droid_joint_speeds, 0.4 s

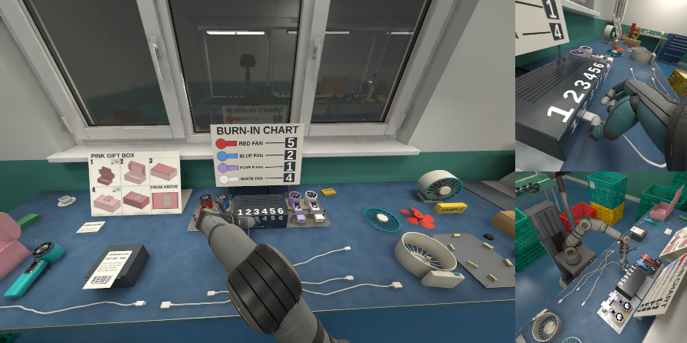R joints -61 33 -27 91 141 -69 -19, 508 171 71, 57 -6 -82, -7 -100 3, 15, tips 13 20 91, 14 58 91, 5 36 62. Torso joints 363. Base. Camera 29 156 617, 85 -4 -53, -4 -100 0

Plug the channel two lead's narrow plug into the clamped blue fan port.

[-0.06, -0.13, 0.01, 0.09, -0.04, -0.08, 0.02, 0.82, 0.000, 0.000, 0.000, 0.000, 0.000, 0.000, 0.000, 0.000, 0.000, 0.000, 0.000, 0.000, 0.000]
